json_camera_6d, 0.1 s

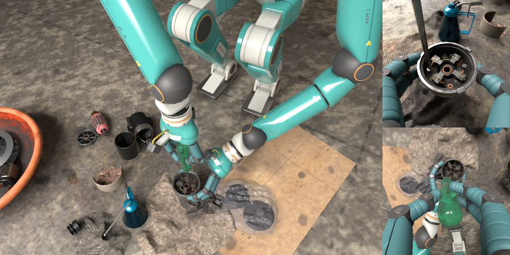R -17 68 691, 7 62 78, -78 -46 43, 13, tips 0 -14 144, 12 13 146, -12 18 146. L -10 166 851, -77 60 20, -39 -70 60, 72, tips 0 46 145, 12 -43 146, -12 -43 146. Camera 846, -4 -63 -78
{"right": {"position": [-0.017, 0.068, 0.691], "rotation": [-0.627, 0.638, -0.446, -0.775, -0.459, 0.434], "gripper": 0.013, "thumb": [0.000, -0.014, 0.144], "index": [0.012, 0.013, 0.146], "middle": [-0.012, 0.018, 0.146]}, "left": {"position": [-0.010, 0.166, 0.851], "rotation": [-0.504, -0.386, -0.773, -0.389, -0.698, 0.602], "gripper": 0.072, "thumb": [0.000, 0.046, 0.145], "index": [0.012, -0.043, 0.146], "middle": [-0.012, -0.043, 0.146]}}

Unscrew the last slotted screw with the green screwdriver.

{"right": {"position": [-0.007, 0.071, 0.690], "rotation": [-0.529, 0.681, -0.506, -0.848, -0.406, 0.341], "gripper": 0.000, "thumb": [0.000, 0.013, 0.130], "index": [0.012, -0.007, 0.136], "middle": [-0.012, -0.010, 0.133]}, "left": {"position": [-0.011, 0.166, 0.850], "rotation": [-0.503, -0.388, -0.772, -0.389, -0.696, 0.603], "gripper": 0.058, "thumb": [0.000, 0.012, 0.138], "index": [0.012, -0.014, 0.142], "middle": [-0.012, -0.015, 0.141]}}
